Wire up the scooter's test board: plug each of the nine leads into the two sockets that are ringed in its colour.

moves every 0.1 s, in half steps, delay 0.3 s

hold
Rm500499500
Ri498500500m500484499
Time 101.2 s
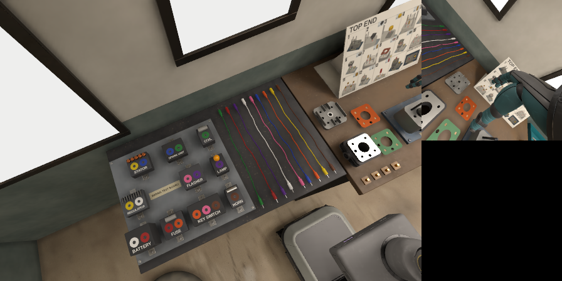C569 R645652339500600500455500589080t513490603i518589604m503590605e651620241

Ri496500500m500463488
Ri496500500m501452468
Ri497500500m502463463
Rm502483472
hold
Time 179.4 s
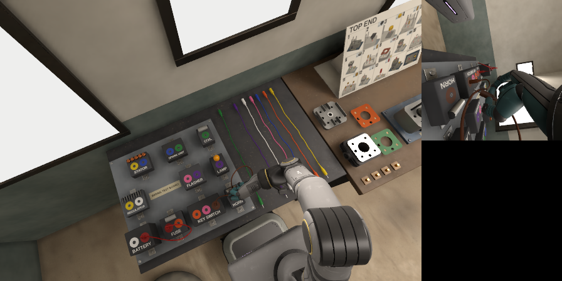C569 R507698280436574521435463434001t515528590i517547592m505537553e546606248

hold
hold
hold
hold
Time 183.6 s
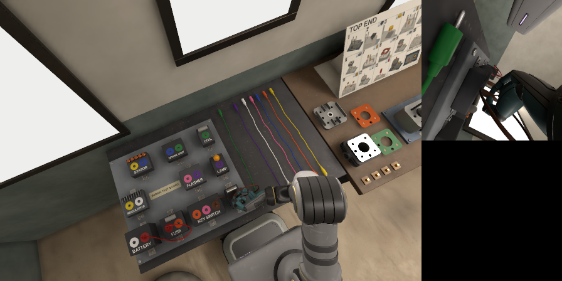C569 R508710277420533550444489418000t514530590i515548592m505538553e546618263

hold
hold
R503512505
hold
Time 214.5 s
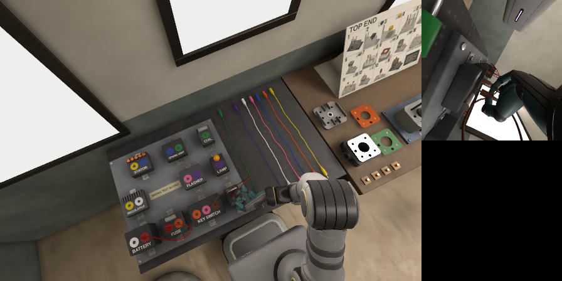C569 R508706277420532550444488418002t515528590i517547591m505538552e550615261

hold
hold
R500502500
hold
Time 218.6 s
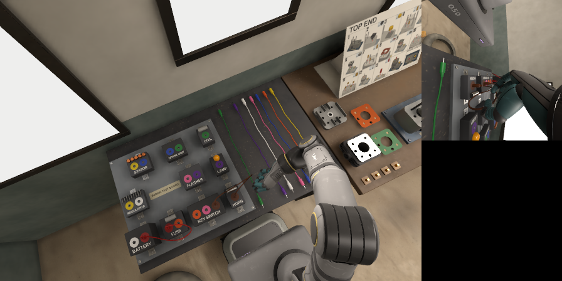C569 R529694290447583517447484417009t514524590i515555592m505536562e549606248

R647500573468522460500
R651506562468524460500
R650518548468524460500
R647532534465524458500
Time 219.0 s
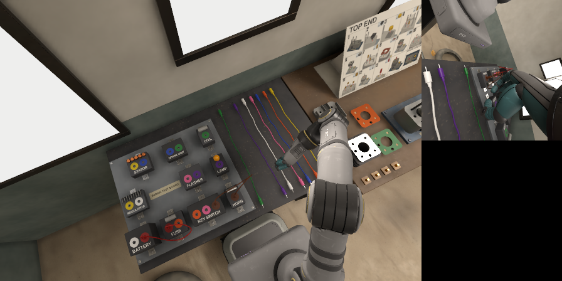C569 R551694305469595506433483427009t514524590i515555592m505536562e551614260

R638556516465526456500
R624578498464526454500
R599592484467524458500
R575594475470520463500
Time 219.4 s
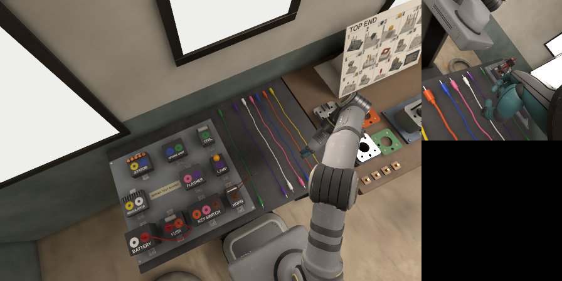C569 R576697312491599490421487440009t514524590i515555592m505536562e559627271

R548578476476516472500
R529558480484510479500
R514534487491506487500
hold
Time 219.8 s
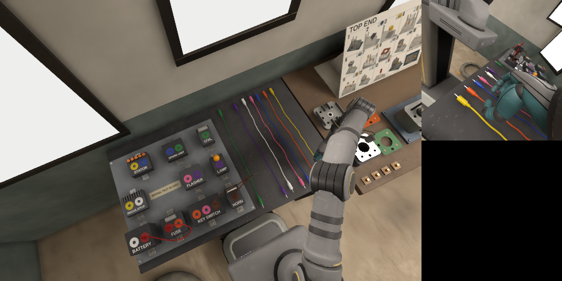C569 R592711309511595472412496452009t514524590i515555592m505536562e565642277

hold
hold
hold
hold
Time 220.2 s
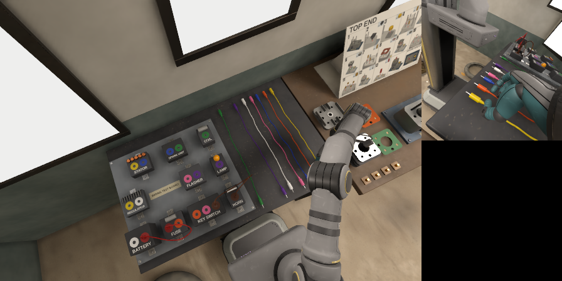C569 R595716307517593466410500456009t514524590i515555592m505536562e566647278

hold
R505508493500502500500
R511518486
R518532478500504500500
R520542476500504500500
R517544480500504500500
R510540488
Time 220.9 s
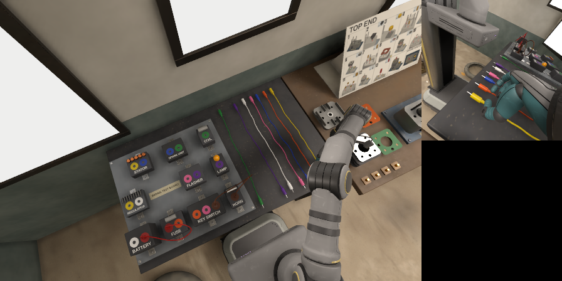C569 R596718306517593466410500456009t514524590i515555592m505536562e566647278

R503528495
R502518500
R500510500
R500504500
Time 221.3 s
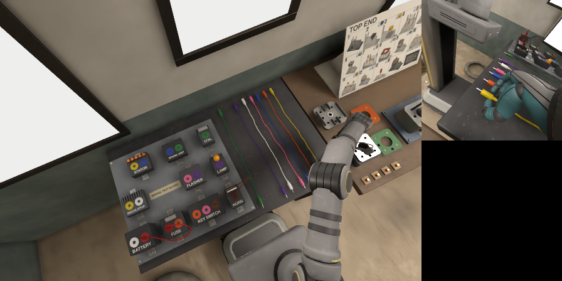C569 R599724303516593466409500458009t514524590i515555592m505536562e568649279

hold
hold
Rt500505500i500495500
hold
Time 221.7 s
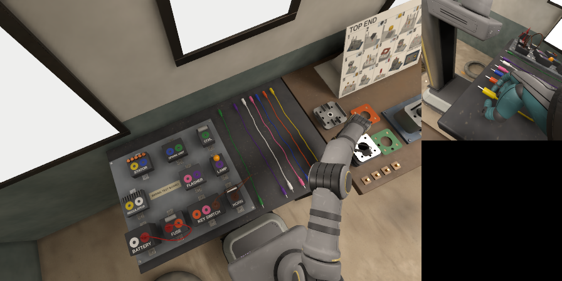C569 R599726303516593466409500458009t514523590i515555592m505536562e568651279

hold
Ri500495500
Ri500495500
Rt500497500i500499500
Rt500501499i500498498m500500499
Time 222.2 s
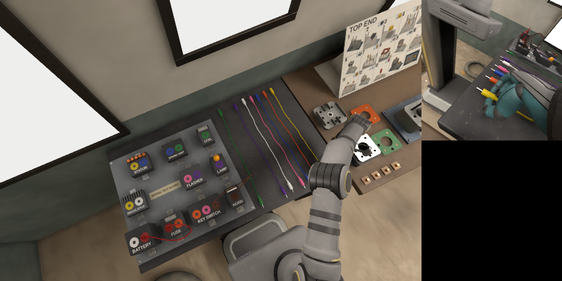C569 R599727303516593466409500458003t514527590i515551592m505536562e568651279

Rt501505497i501495496m500500498
Rt501507497i501494496m500500497
Rm500500497
R500496500t501505499i501496499m500500497
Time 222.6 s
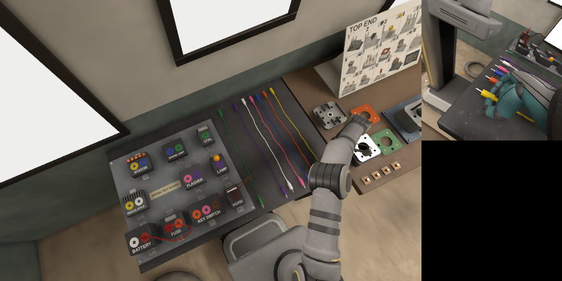C569 R599727303516593466409500458003t514526590i515549591m505536562e568651279

R500492500t500502500i500498500m500500497
R500478500502500502500
R500462500504500501500m500500497
R500432498511502504500t501503499i501496499
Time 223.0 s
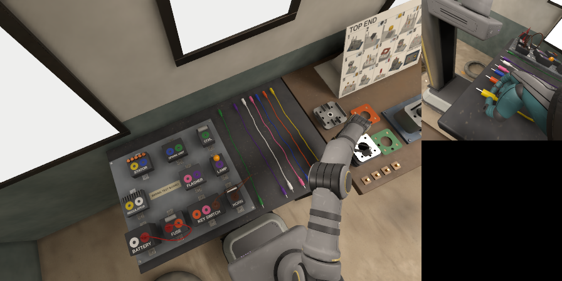C569 R599727303516593466409500458001t515528589i516548590m505536558e568651279

R499400496522506508500
R499366494535508513500
R496340493549510519500
R498322490557512521500t500504498i500496498m500501500
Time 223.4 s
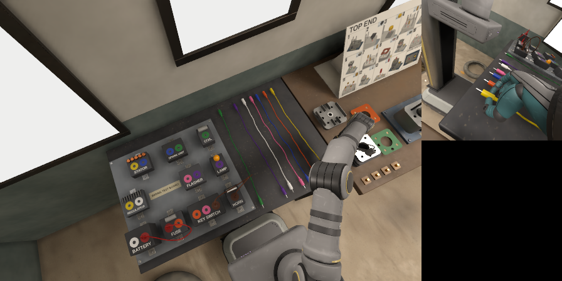C569 R599721303515594468409500459002t515528590i515548591m505536555e567647278

R498314488562514522500t500505498
R498310488562514524500t500506498i501495498m500501499
R498310488562514524500t500507497i501494497
R498318490560514523500i501493496
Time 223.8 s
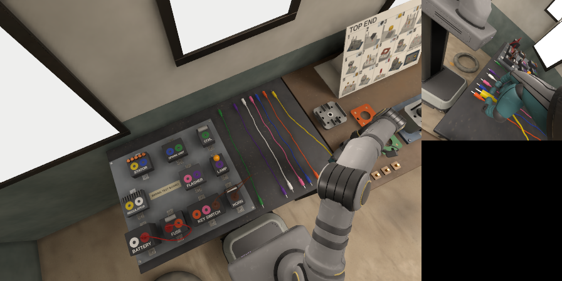C569 R598698303505599491407502464002t515528590i516548592m505536554e565626270

R498332490557512521500t501508496i501492495
R498360492547510519500t501509496i502491495m500500499
R497398495535506513500
R500436498522504508500
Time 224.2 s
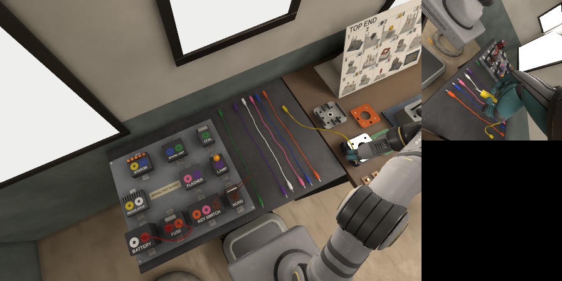C569 R598668302493597525404501472002t515528590i515548592m505537554e565609253

hold
R500486500
Rt500506497i500494496
R498498502500500502500t500504498i500496497
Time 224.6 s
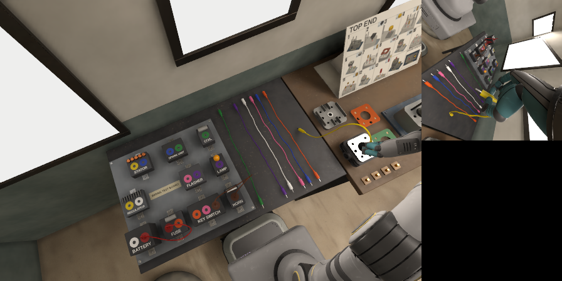C569 R597648302487588547403499476002t515528590i516548592m506537553e565603243

Rm500500501
hold
hold
hold
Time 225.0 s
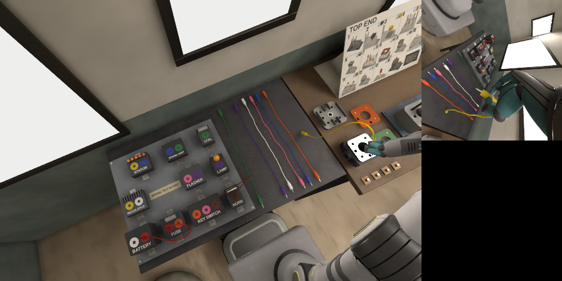C569 R597647301487587548403498477002t515528590i515548592m506537553e565603242

hold
R498500502500502500500
R491498514500508500500
R478496533500516500500
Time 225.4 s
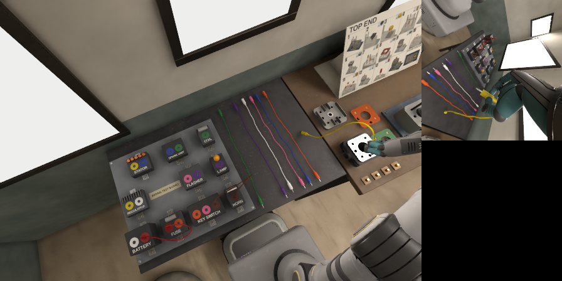C569 R597647302486586548403498476002t515528590i515548592m505537554e565603242

R458492565500532498500
R439486596498548498500
R425470617498562500500
R421454624500570500500t500505498i501495498
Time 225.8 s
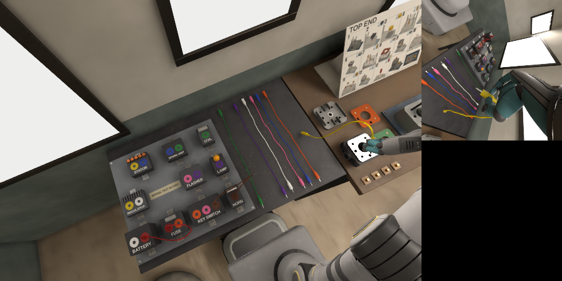C569 R596646303488586549402498480002t515528590i515548592m505537554e565603242

R426434609502562502500i501494497
R436414586505546503500t500506497i501493496m500500499
R445392554507520507500t501507497i502492496
R449372529510494510500t501508496
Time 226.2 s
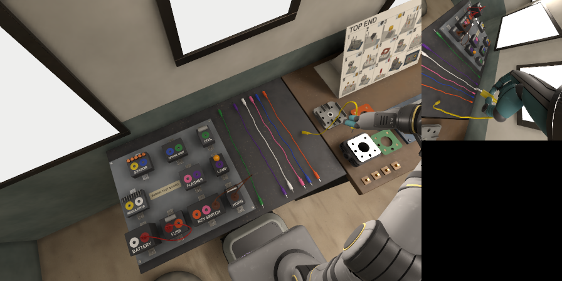C569 R586643320504587549400499510002t515528590i515548592m505537554e560601239

R445356501511472512500t501509496i502491495
R439350481513456514500
R424360464515446513500
R409380453515440513500
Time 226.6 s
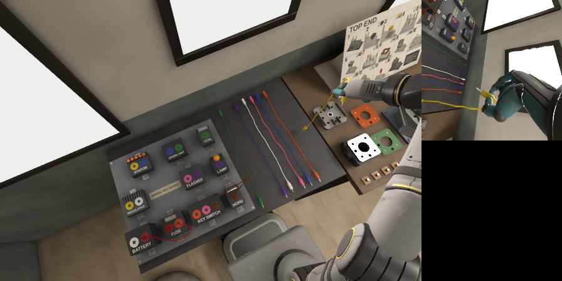C569 R577627331509586550404495526002t515528590i517548592m506537553e557601239

R389412444515436513500
R372444440517434515500
R352472431518432517500
R336488424518432517500
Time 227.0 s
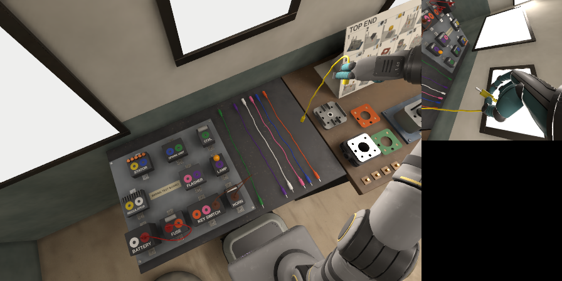C569 R565604327490582556401487500001t515528590i518548592m506537553e560603244

R329496420516432517500
R324500417515432515500
R320502413515432515500
R315504410517432515500
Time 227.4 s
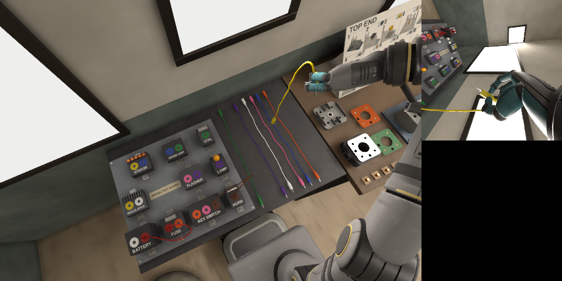C569 R542597316463575555409481463001t515528590i518548592m506537553e557601239

R312504407518432517500
R314502404518432517500
R323502409516432517500
R334506415515432515500
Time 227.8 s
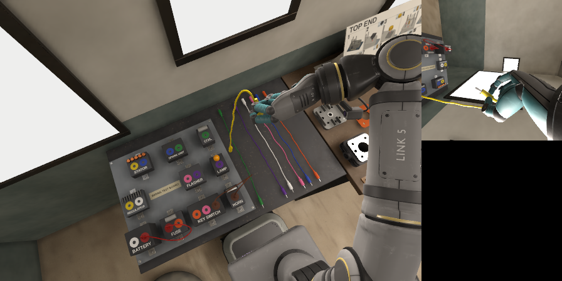C569 R512597302438566542431479431001t515528590i518548592m506537553e554598230

R350522424515434515500
R364544433515436515500
R383578444515438515500
R397608455515440515500t502506497i499494496
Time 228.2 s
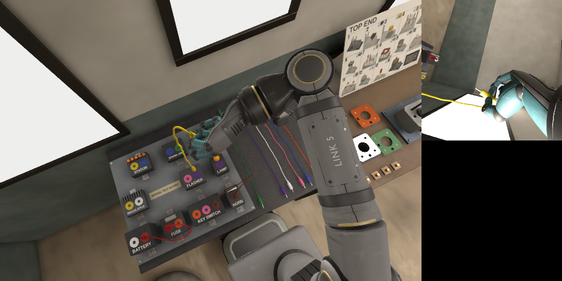C569 R482597286421557521463482409001t515528590i518548592m506537553e548599232

R416632468513444516500t501504498i498496497
R433642481511450514500m500500501
R455634501510466510500i500495498
R477620519507482507500i501496498
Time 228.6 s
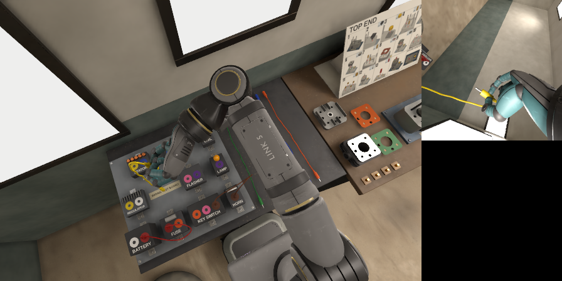C569 R462607275413550496499489401001t515528590i517548592m506537553e539603238

R500606543503502505500t501505498
R518600562500520502500
R530602578498534502500
R533608585498542500500t500506497i501495497
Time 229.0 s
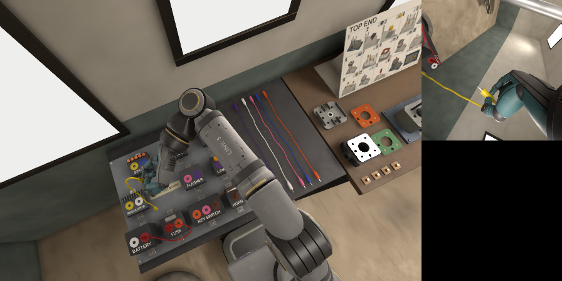C569 R452629274413545479521496402002t516528591i515548592m506537553e531609245

R527622584498544500500t500507497i501494497m500500499
R514634579496546499500t500508496i501493496
R485642566496546499500t500509496i501492496
R454640554496546499500
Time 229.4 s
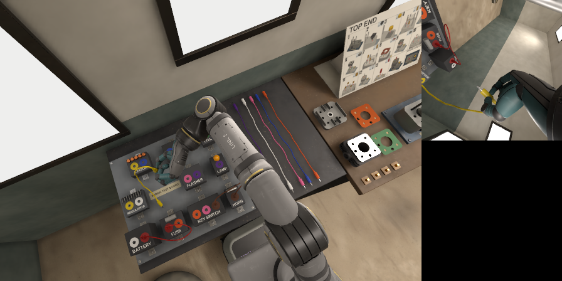C569 R455646285410543492507495400002t516528591i516548592m505537554e531611248

R419632543498546498500
R391620534498546498500t501509495
R373604529498546498500
R366586524496544501500
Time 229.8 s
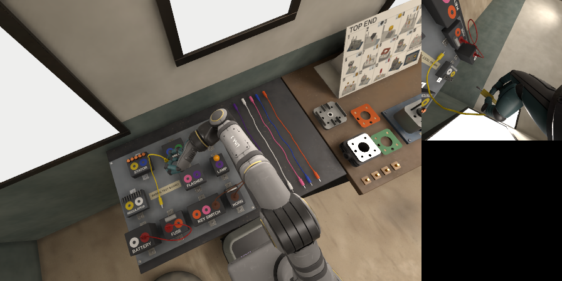C569 R454668297411543513482493402002t516528591i515548592m506537553e529615253

R365572521496544501500
R367562516496544501500
R376550514496542501500
R390540512496538501500
